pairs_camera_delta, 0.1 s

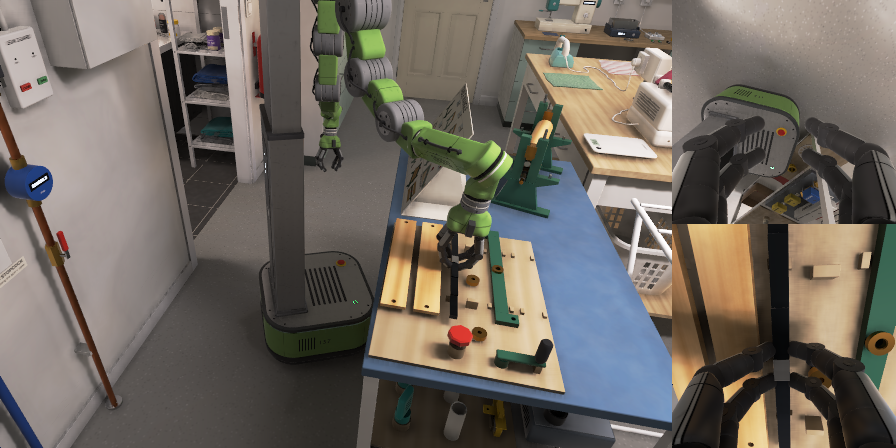R 280 83 1075, -11 81 57, 97 21 -11, 9, tips 19 -14 145, 18 10 145, -18 10 145, -18 -14 145. L -32 -257 2091, -4 92 38, 91 -12 40, 40, tips 18 28 147, 18 -27 147, -18 -27 147, -18 27 147. Base. Camera 1574, 3 -82 -56

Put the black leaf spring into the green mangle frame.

R: position x=+8 y=-31 z=-14 rotation rx=+0.0 ry=+0.0 rz=+0.0 grip=-9 thumb thumb_x=+0 thumb_y=+36 thumb_z=-25 index index_x=+0 index_y=-48 index_z=-42 middle middle_x=+0 middle_y=-49 middle_z=-43 ring ring_x=+0 ring_y=+50 ring_z=-41 | L: position x=+0 y=+0 z=+0 rotation rx=-0.1 ry=+0.0 rz=+0.0 grip=+1 thumb thumb_x=+0 thumb_y=+0 thumb_z=+0 index index_x=+0 index_y=+0 index_z=+0 middle middle_x=+0 middle_y=+0 middle_z=+0 ring ring_x=+0 ring_y=+0 ring_z=+0 | base forward=+0 left=+0 turn_left=+0.0
